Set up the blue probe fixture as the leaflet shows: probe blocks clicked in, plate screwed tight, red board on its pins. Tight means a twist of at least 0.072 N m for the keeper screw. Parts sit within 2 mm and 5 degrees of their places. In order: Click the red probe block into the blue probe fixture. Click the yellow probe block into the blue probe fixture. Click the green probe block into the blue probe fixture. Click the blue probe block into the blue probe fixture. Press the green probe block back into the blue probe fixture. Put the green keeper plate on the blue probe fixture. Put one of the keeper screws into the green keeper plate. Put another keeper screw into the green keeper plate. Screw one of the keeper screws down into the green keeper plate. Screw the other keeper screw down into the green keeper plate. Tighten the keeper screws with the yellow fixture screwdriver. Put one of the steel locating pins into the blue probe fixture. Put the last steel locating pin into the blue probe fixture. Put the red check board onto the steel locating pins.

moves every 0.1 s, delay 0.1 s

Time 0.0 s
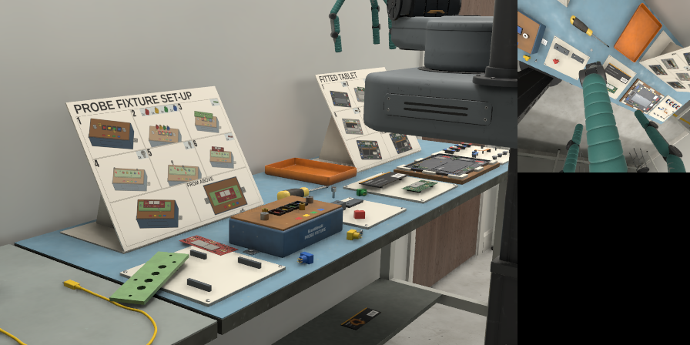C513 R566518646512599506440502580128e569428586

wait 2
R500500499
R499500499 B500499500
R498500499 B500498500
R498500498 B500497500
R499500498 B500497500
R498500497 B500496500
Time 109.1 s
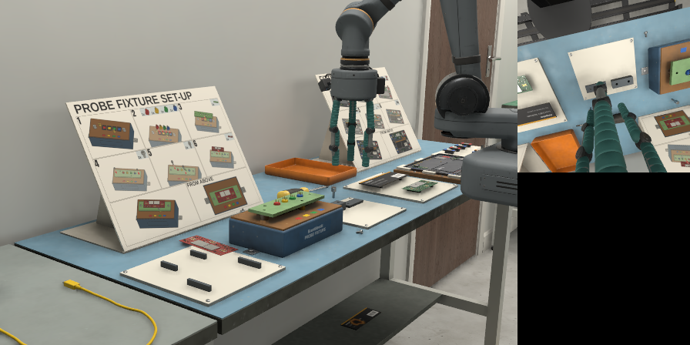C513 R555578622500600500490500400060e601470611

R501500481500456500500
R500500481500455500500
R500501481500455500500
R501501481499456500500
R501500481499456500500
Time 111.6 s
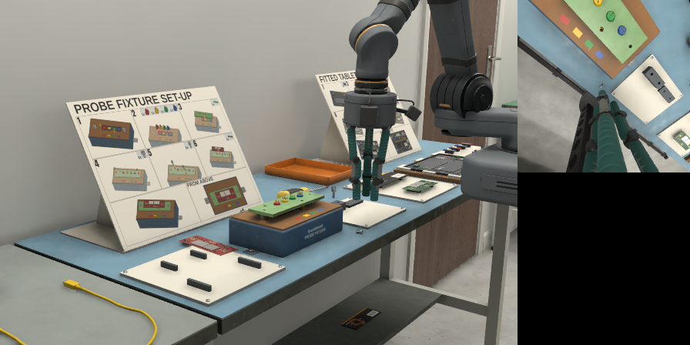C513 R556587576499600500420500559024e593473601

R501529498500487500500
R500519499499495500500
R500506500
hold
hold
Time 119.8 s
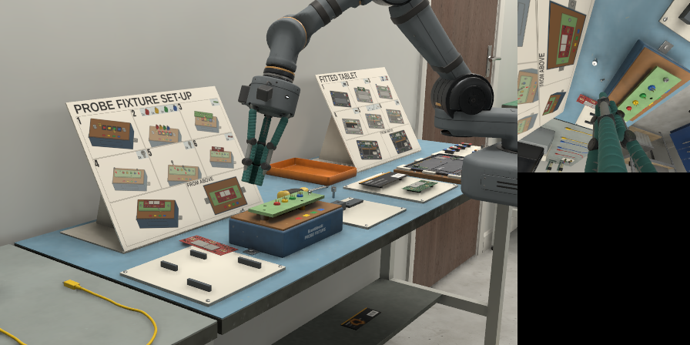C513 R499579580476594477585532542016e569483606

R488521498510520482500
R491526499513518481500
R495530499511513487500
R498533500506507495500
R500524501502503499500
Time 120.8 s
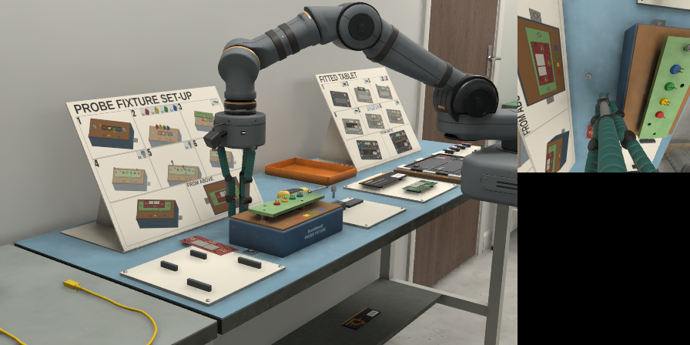C513 R493596578500600499599501515016e549505589

R498516496501504500500
R497519495501503500500
R498515498
R499509500
hold
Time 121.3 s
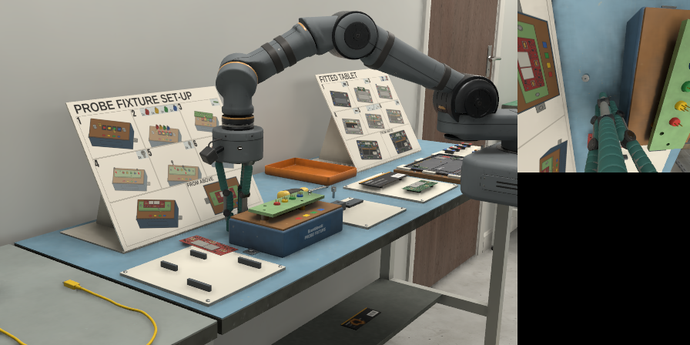C513 R493603577500600501599500511016e547509587

hold
R500501499500500500494
R499501499
hold
R500497499499500501500
R500483499497498502500
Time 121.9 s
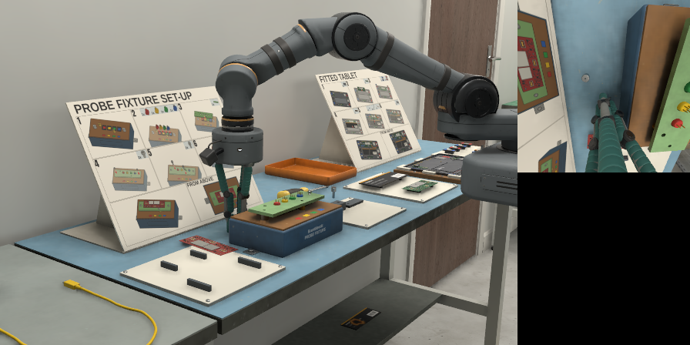C513 R492604577500600501599500511012e546510587

R501468499493494503500
R502465497487488507500
R503471494482483510500
R504475493480481512500
R504476492480481514500
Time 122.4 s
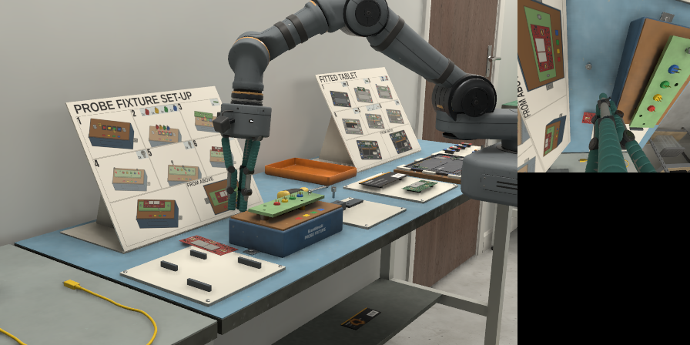C513 R493590575491598483596513526012e554497596

R504477491480481516500
R505478490480482517500e515488530
R506481489481483518500
R507484487482484520500
R510489485482485522500
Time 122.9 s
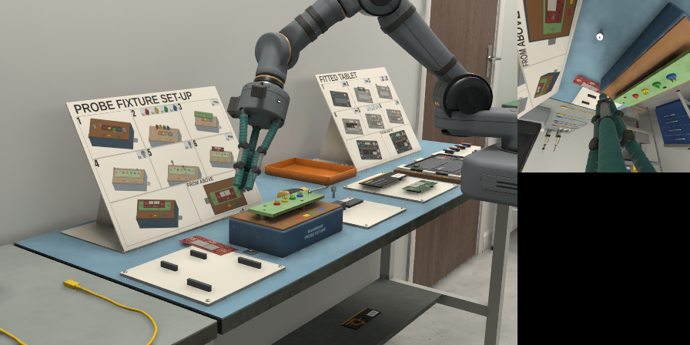C513 R496579570477581446574551544012e563488613

R513493483482487523500
R514496481483488524500
R514499481484489525500
R514504482485491525500
R512509484486493523500
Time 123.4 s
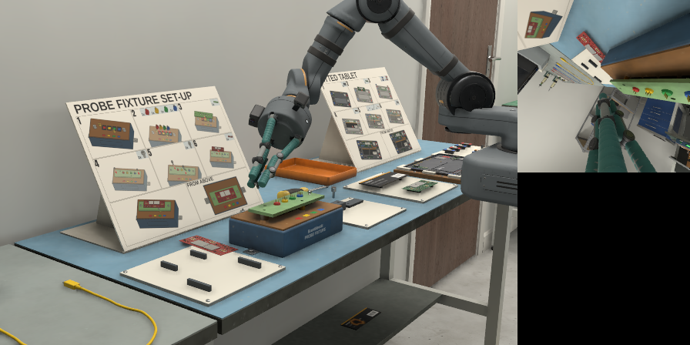C513 R503576561466547419533587537012e563493622

R507516490491496515500
R503519497496499506500
R501513500
R501505500
hold
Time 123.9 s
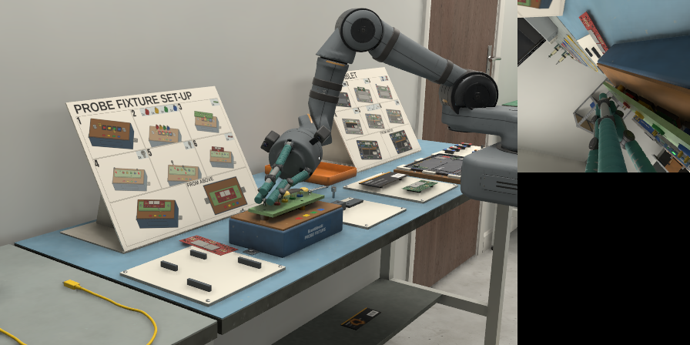C513 R507582556463528411510596526012e556507623

hold
hold
R500501499499499501500
R499503498499499502500
R499504499500500502500
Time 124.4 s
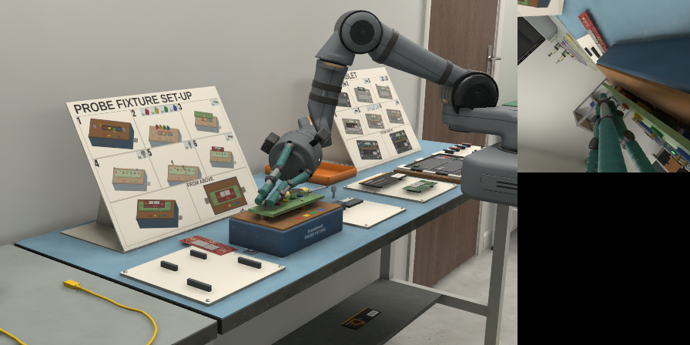C513 R507583556463527411509596525012e555508623

R500503500
R501503500
R500503500
hold
R500501500
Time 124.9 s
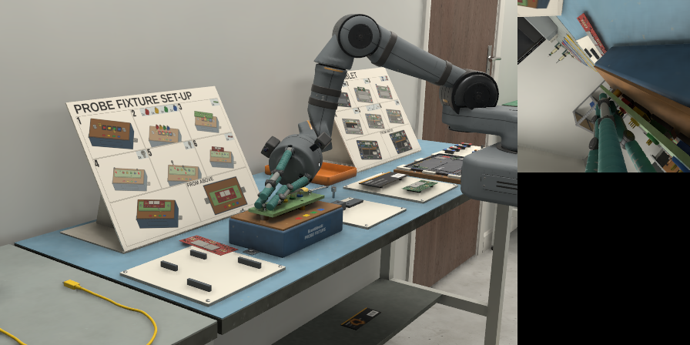C513 R507585556463526411508596525012e555510623

hold
hold
R500501500500500500506
hold
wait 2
R500498500504499500500
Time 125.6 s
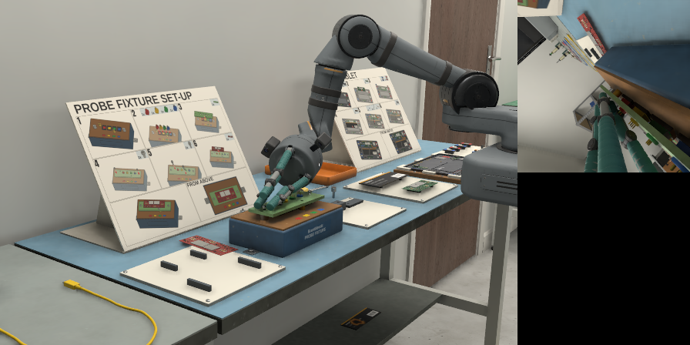C513 R507585556463526411508597525017e554510623

R501492502510498499500
R501491502517497499500
R501495500524496499500
R500499497527495498500
R499501497528494497500
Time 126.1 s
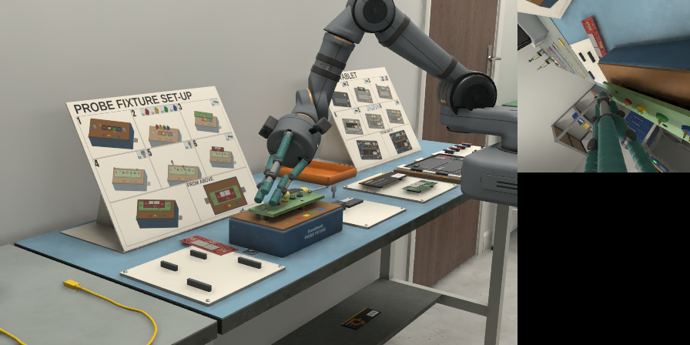C513 R507582556468551420507586551018e561497620

R498501498528494497500
R498501498528493497500
R498500497527492497500
R498501498526492496500
R499501499526492495500
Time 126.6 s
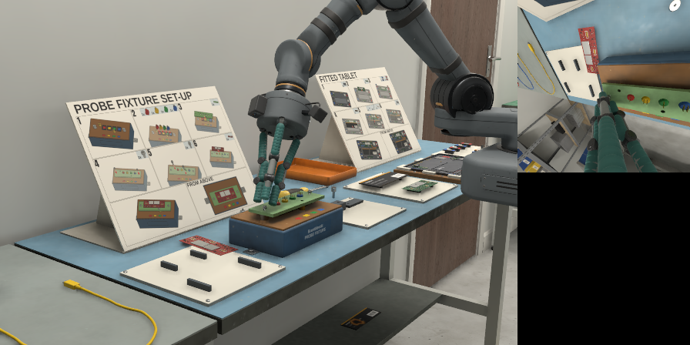C513 R506582555480584450500551586018e567485605

R499501499526491494500
R500501499527490492500
R500501501527490491500
R499500501524492492500
R500500501515495496500
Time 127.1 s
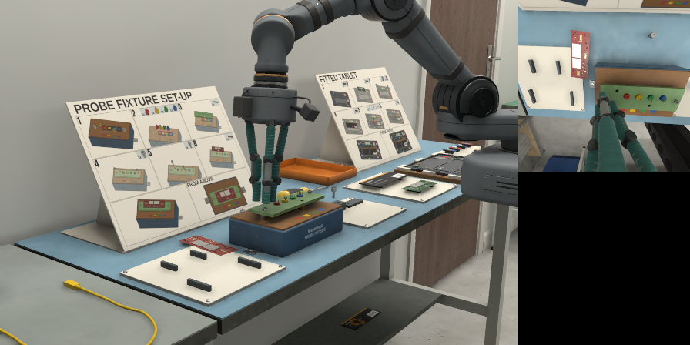C513 R506581555497600491487508599018e562491583

hold
hold
hold
R500501499
hold
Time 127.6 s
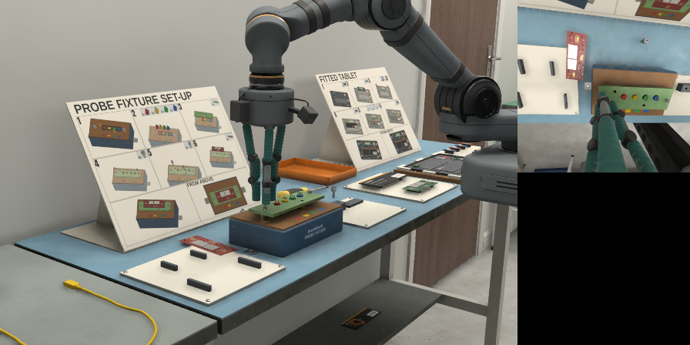C513 R506581555499600500484500599018e559495577

R500501499
hold
hold
hold
R500500500500476499496
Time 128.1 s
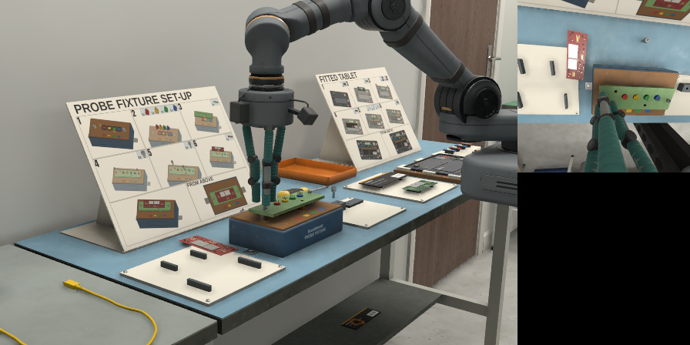C513 R506582554499600500484500599018e559495576

R500500500500453499500
R500501500500444500500
R501501500500443500500
R501500500500442500500
R500500500500442500500
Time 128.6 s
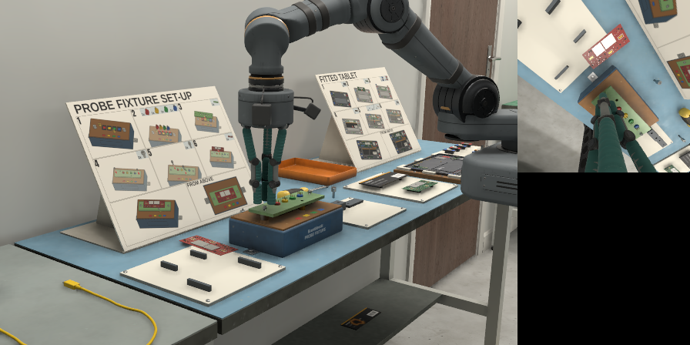C513 R506582554500600500414500551014e559496577

R500500501500443500500
R500500500500443499500
R500500500500443499500
R500501500499447500500
R500504501499467500500
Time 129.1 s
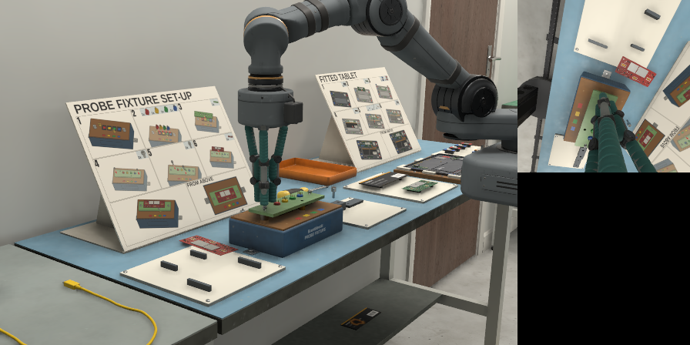C513 R506582554500600500414500450014e558497578

R500507502500488500500
R501509500
R500508499
R500504500
hold
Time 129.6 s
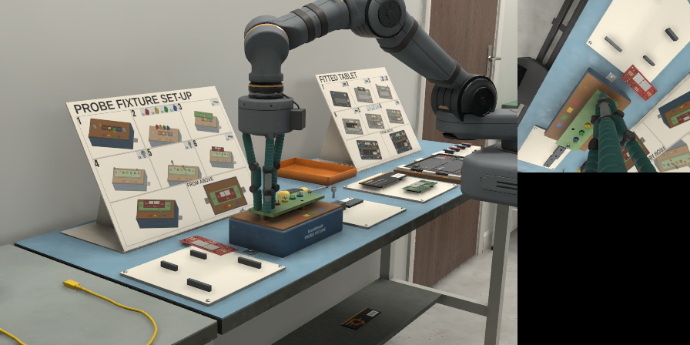C513 R506585555500600500425500433014e558498579

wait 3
R500500501
hold
R500500501
hold
hold
R500500500500500500486
hold
hold
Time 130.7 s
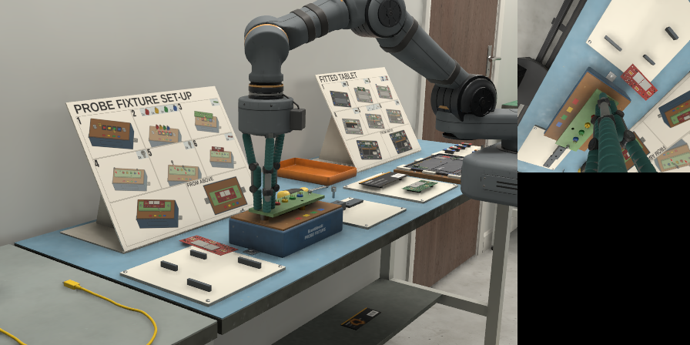C513 R506585555500600500425500434013e558498579

hold
hold
hold
hold
hold
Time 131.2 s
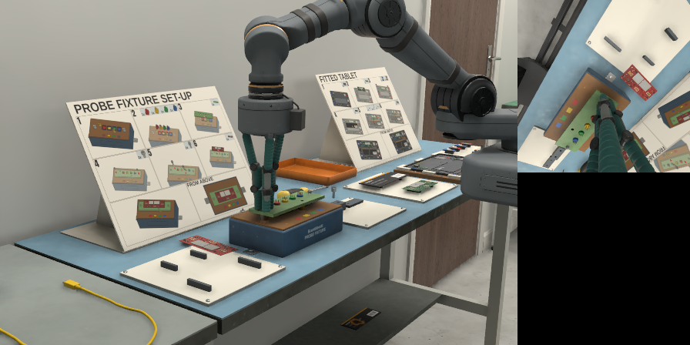C513 R506586555500600500425500434008e558498579

R501499501500504500500
R501499501500524500500
R501499501500545500500
R501499501501555499500
R501499501501557499500
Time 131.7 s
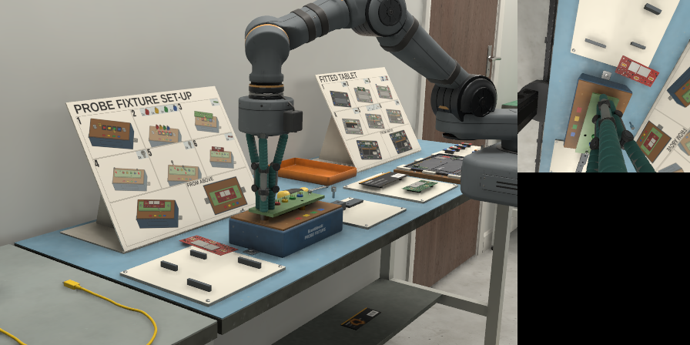C513 R506586555500600500404500472008e558498579

R501499502500557500500
R501499502500558500500
R501499502500558500500
R501499501501558499500
R501499501501557499500
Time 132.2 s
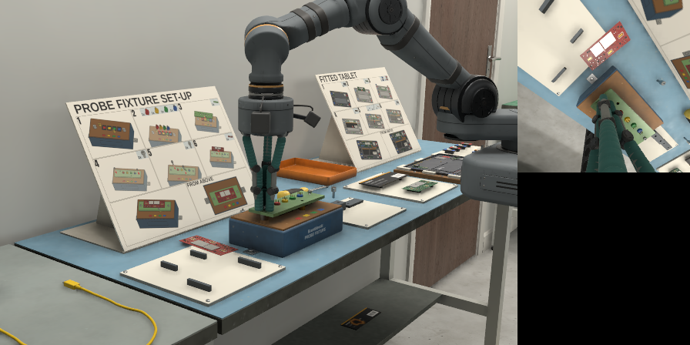C513 R506586555500600500429500570008e558497578

R501499501501557500500
R501499502500558500500
R501499502500558500500
R501499502501557500500
R501499501501557500500
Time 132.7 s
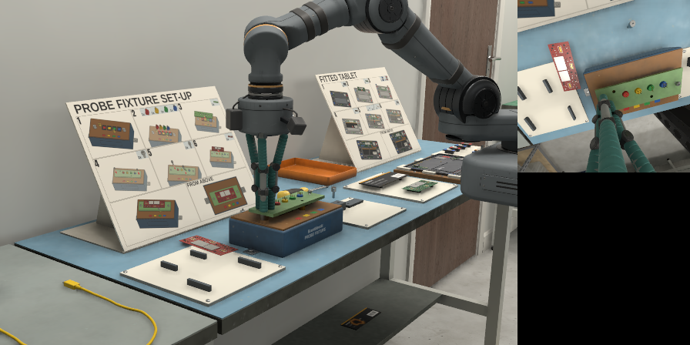C513 R506586555500600499526501596008e558496577

R500499501501558500500
R500499501501558500500
R500499502501557500500
R500499502500557500500
R500499501500557500500
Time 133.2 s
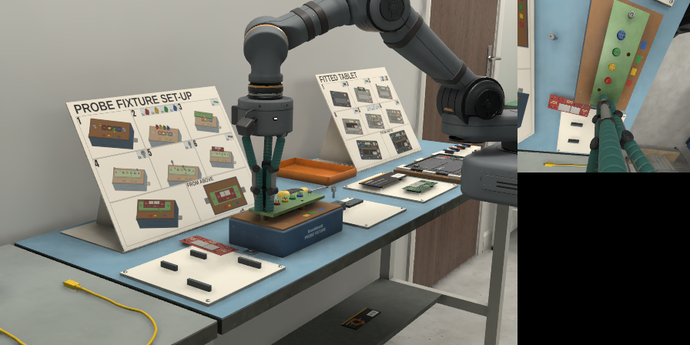C513 R506586555500600500597500523008e559496575

R500499501501557500500
R500499501501557500500
R500499501501557500500
R500499501501556500500
R500499501501552499500
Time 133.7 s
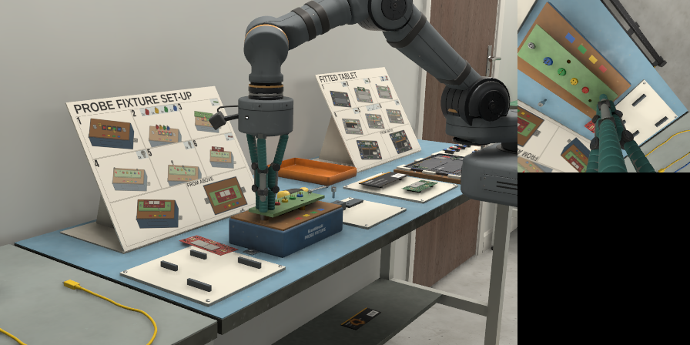C513 R506586555500600500567500426008e559495573

R500499501500533500500
R500499501500513500500
hold
hold
R500499501500499500510
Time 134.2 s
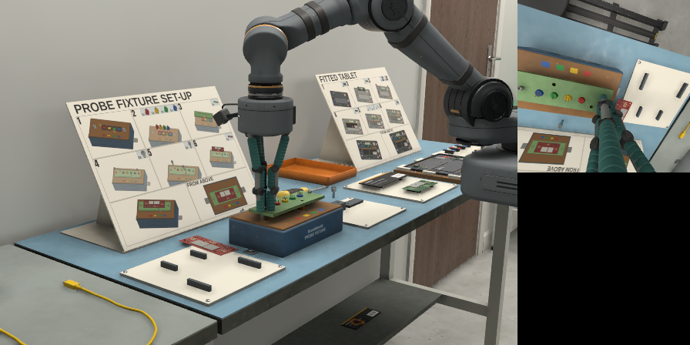C513 R506586555500600500532500405008e560495572

R500499501500499500506
hold
hold
R501500499
R501498500
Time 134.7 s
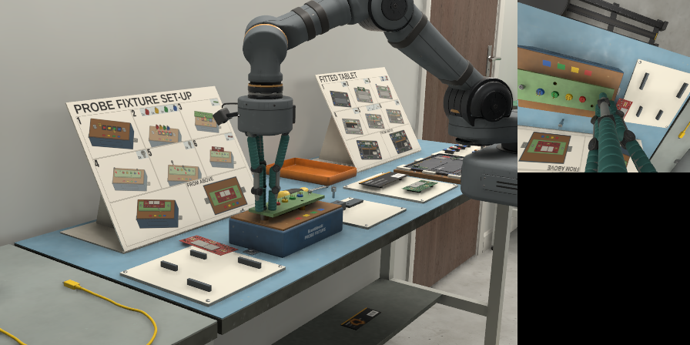C513 R506585555500600500533500406014e560495572

R500497500500496500500
R500498500500477500500
R500499500500456500500
R500500500500446500500
R500500500499444500500
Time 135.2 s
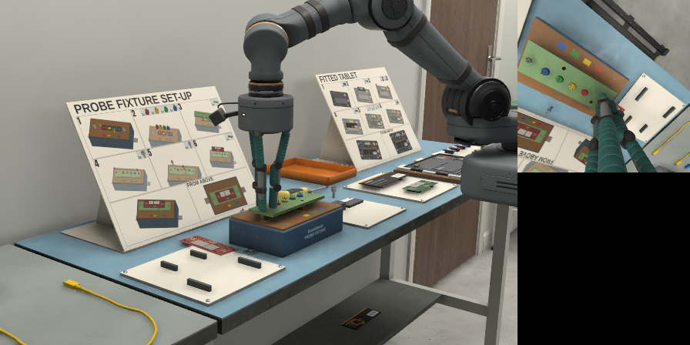C513 R506584555500600500570500429014e560495572

R500500500499444500500
R500500500499444500500
R500500500500444500500
R500500500500444500500
R500500500499444500500
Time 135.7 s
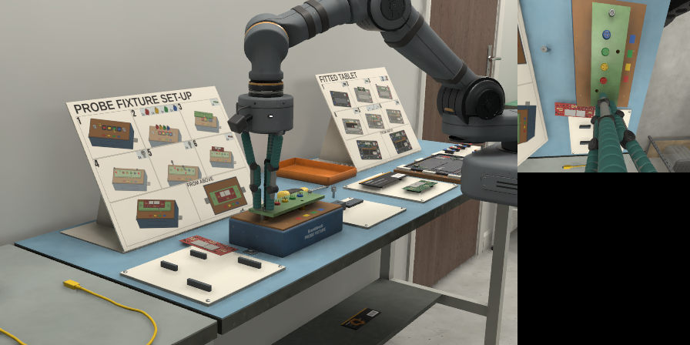C513 R506584555500600500597500525014e559495575

R500500500499444500500
R500500501500444500500
R500500500500444500500
R500500500500444499500
R500500500499445499500
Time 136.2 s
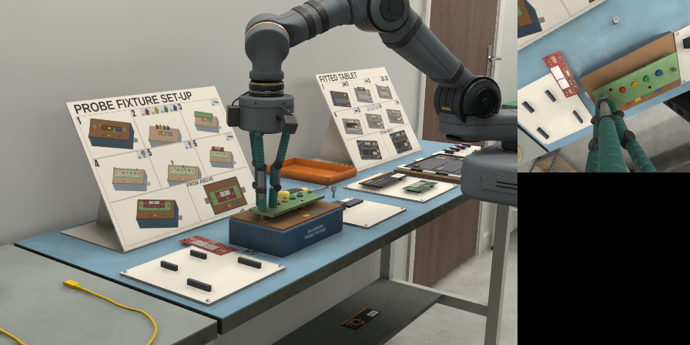C513 R506584555500600500526500597014e559496577

R500500500499445500500
R500500500499444500500
R500500500500444500500
R500500500500444500500
R500500500500444500500
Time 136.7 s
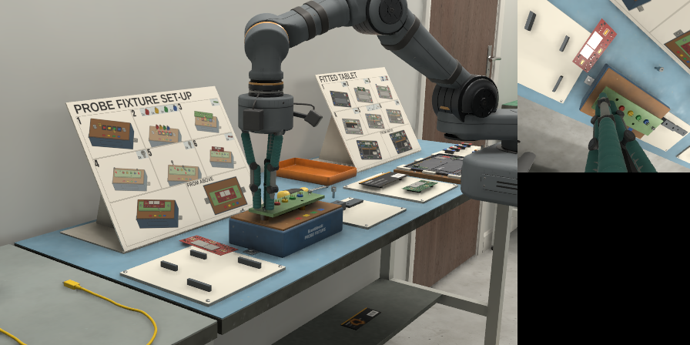C513 R506584555500600500430500571014e558497578

R500500500500444500500
R500500500500444500500
R500500500499444499500
R500500500500444499500
R500501500500444500500
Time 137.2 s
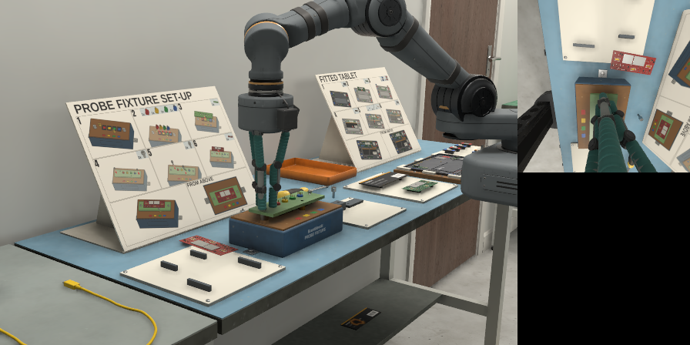C513 R506584555500600500403500475014e558498579

R501500499499444500500
R500500501499448500500
R500502500500468500500
R500503500500489500500
R500502499500498500500
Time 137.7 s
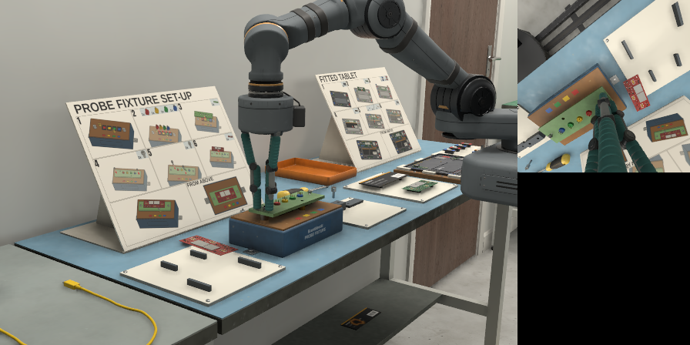C513 R506585555500600500452500412014e558499580

hold
hold
R500500500500501500486
hold
hold
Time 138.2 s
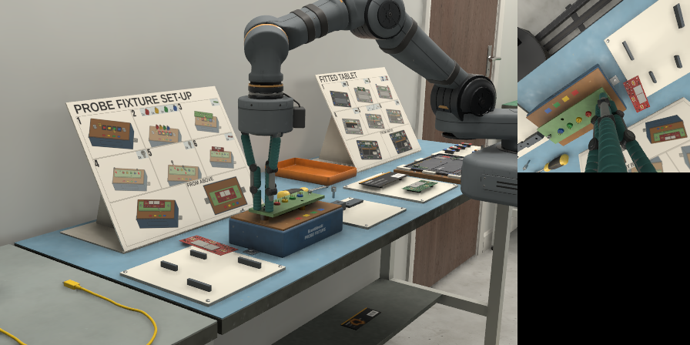C513 R506585555500600500452500412012e557499580

hold
hold
hold
R501500501500504500500
R501500501500523500500
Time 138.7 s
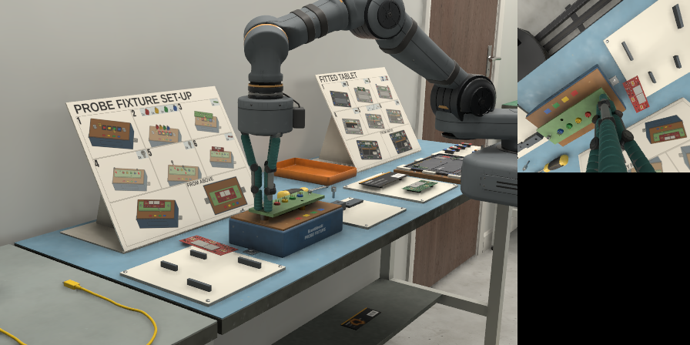C513 R506585555500600500451500413008e557499580

R501500501501544500500
R501500501501554499500
R501500502500556499500
R501500502500557500500
R501500502501557500500
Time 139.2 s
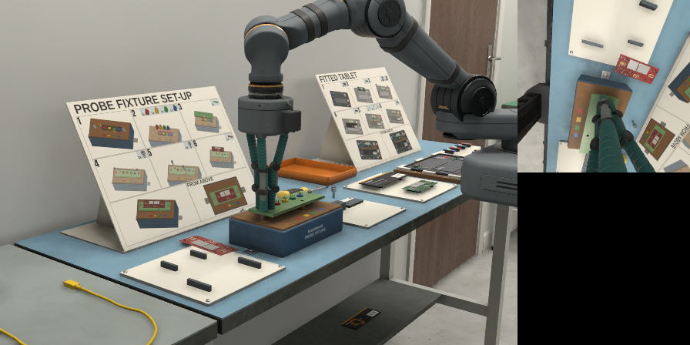C513 R506585555500600499402500478008e558498579

R501500501501557499500
R501500501501557499500
R501500502500557500500
R501500502500557500500
R501500502501557499500
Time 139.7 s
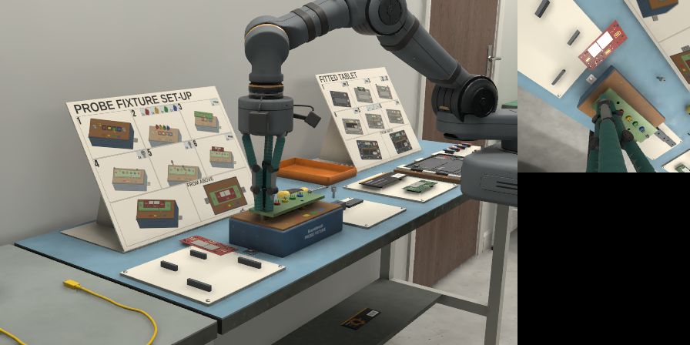C513 R506585555499600500433500574008e558497578

R501500501501557499500
R501500501501556500500
R501500501500556500500
R501500502500557500500
R501499502501557500500e502496494
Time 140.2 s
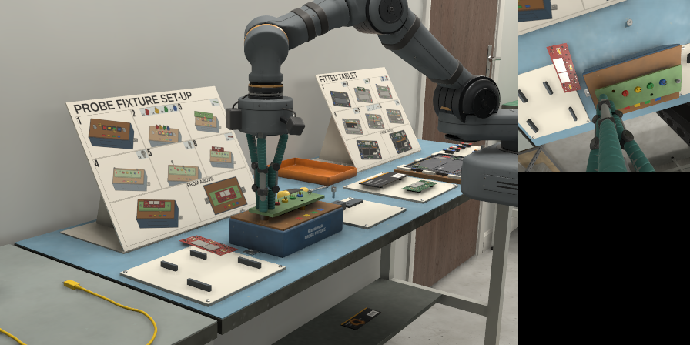C513 R506585555500600499530501595008e558496577

R501499501501557499500
R501499501501557499500
R500499501501556500500
R500499501501556500500
R500499501501556500500
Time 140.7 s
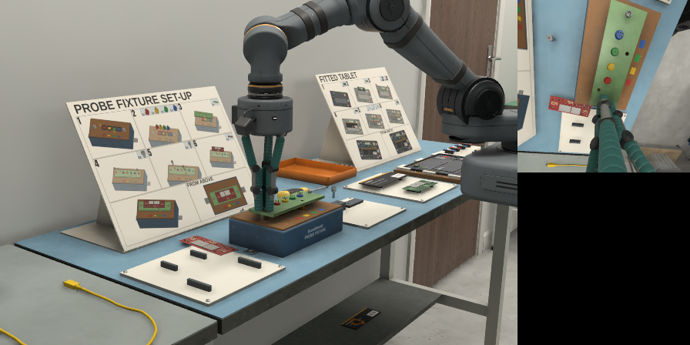C513 R506586555500600500598500521008e559496575

R500499501501556500500
R500499501501556500500
R500499501501556500500
R500499501501556500500
R500499501501552500500
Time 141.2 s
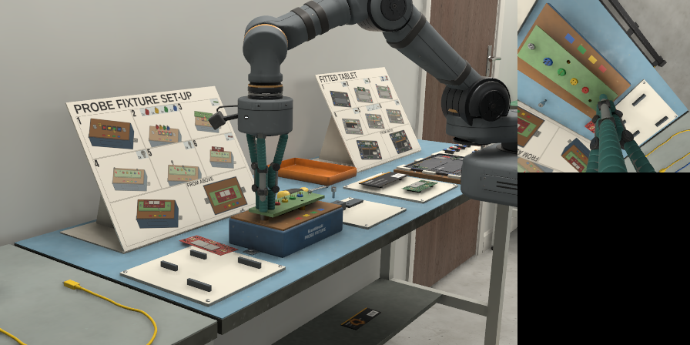C513 R506586555500600500567500426008e559495573

R500499501501533500500
hold
R500499501500502500500
hold
hold
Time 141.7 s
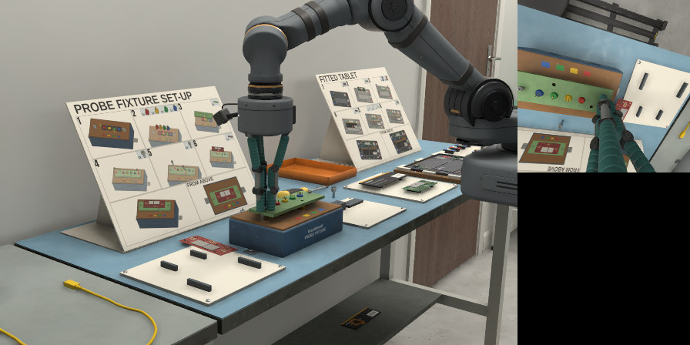C513 R506586555500600500532500405008e560495571

R500499501500499500510
R500499501500499500506
hold
hold
hold
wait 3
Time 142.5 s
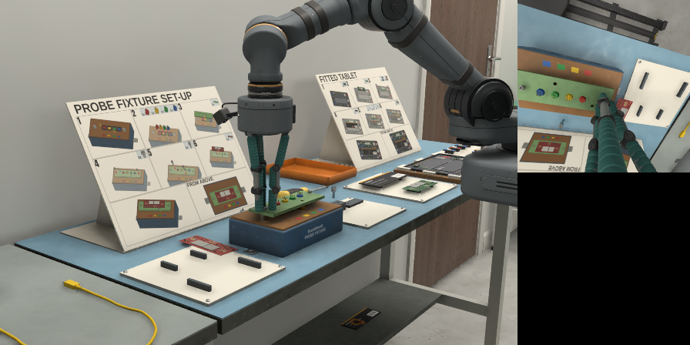C513 R506585555500600500532500405014e560495572

hold
R501499500
R501497500500496500500
R500497500500477500500
R500499500500456500500
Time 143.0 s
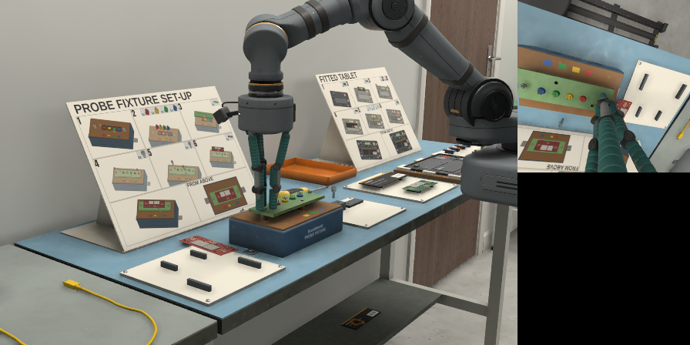C513 R506585555500600500539500408014e560495572

R500500500500446500500
R500500500500444500500
R500500500499444500500
R500500500499444500500
R500500501499444500500
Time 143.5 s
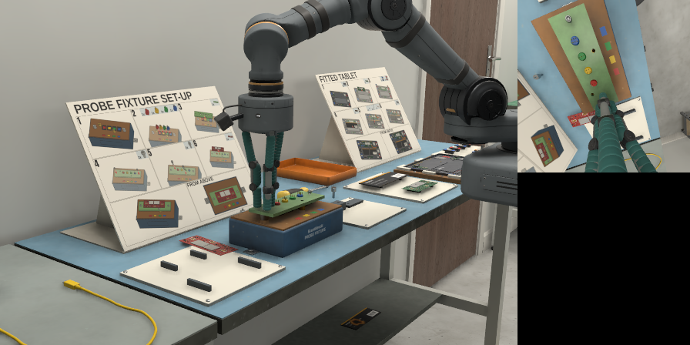C513 R506584555500600500599500483014e559495574

R500500500500444500500
R500500500500444500500
R500500500499444500500
R500500500499444500500
R500500500500444500500
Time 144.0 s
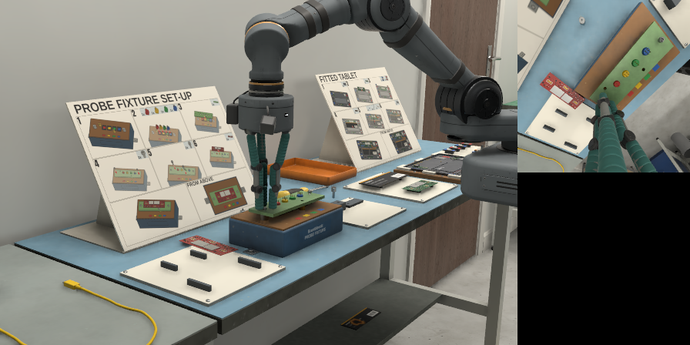C513 R506584555500600500564500577014e559495576

R500500500500445500500
R500500500500445499500
R500500500499444499500
R500501500499444500500
R500500500500444500500
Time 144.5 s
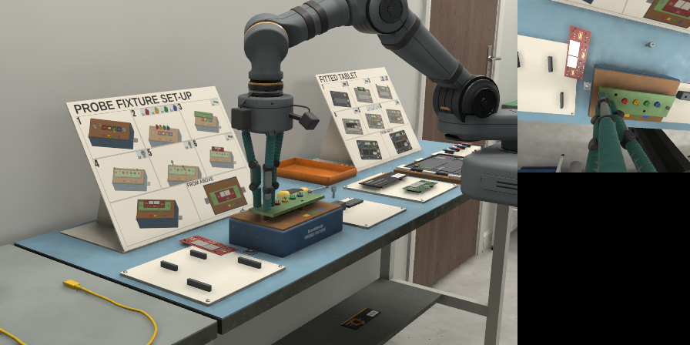C513 R506584555500600500465500594014e558497577

R500500500500444500500
R500500500500444500500
R500500500500444500500
R500500500500444499500
R501500500499444499500
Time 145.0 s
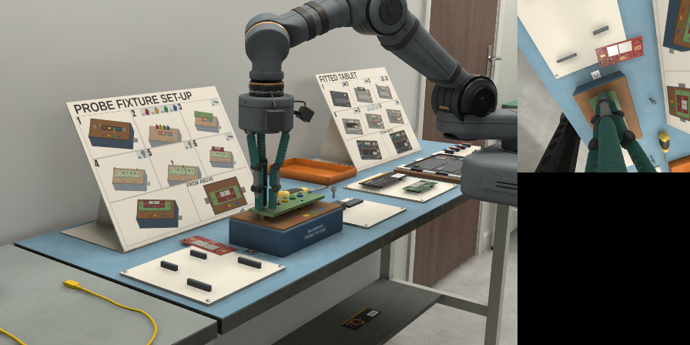C513 R506584555500600500401500517014e558497579

R500500500499444500500
R500500501500444500500
R500500500500444500500
R500501500500448500500
R500502500500468500500
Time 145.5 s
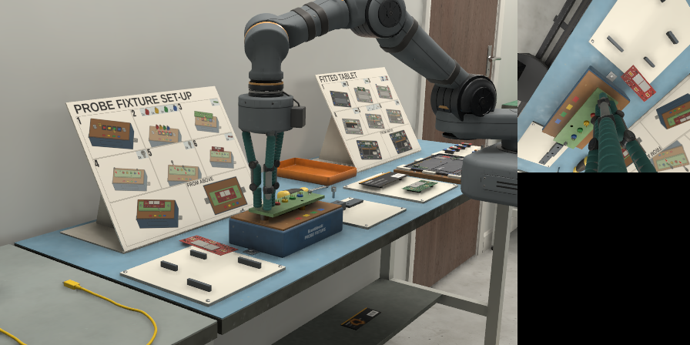C513 R506584555500600500436500423014e558498580

R500503500500489500500
hold
R500501500500500500500
hold
hold
R500500500500500500486
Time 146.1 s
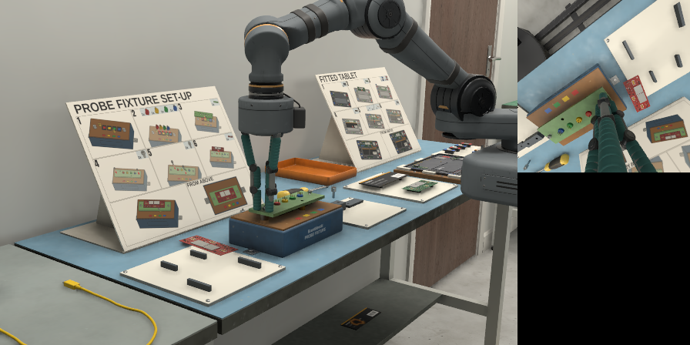C513 R506585555500600500452500412014e558499580

hold
hold
hold
hold
hold
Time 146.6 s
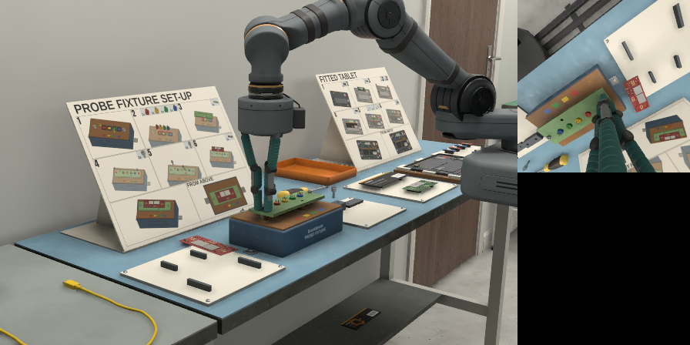C513 R506585555500600500452500412008e558499580

hold
hold
R501499501500513500500
R501499501500535500500
R501499501500551500500
